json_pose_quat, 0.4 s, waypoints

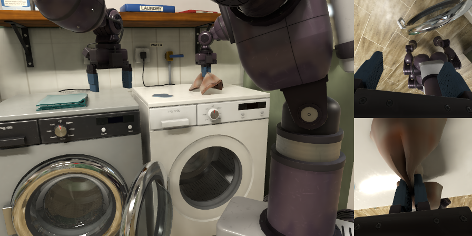R 523 -565 941, 0 0 -100, -73 -69 0, 9. L 550 93 965, 1 0 -100, -34 -94 -1, 94. Camera 19 667 1056, 47 -85 -25, -88 -48 -3
{"right": {"position": [0.523, -0.565, 0.941], "rotation": [0.001, 0.918, -0.397, 0.000], "gripper": 0.009}, "left": {"position": [0.550, 0.093, 0.965], "rotation": [0.003, -0.985, 0.171, -0.004], "gripper": 0.094}}

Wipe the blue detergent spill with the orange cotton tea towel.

{"right": {"position": [0.592, -0.493, 0.946], "rotation": [-0.002, 0.920, -0.393, 0.003], "gripper": 0.004}, "left": {"position": [0.550, 0.093, 0.966]}}
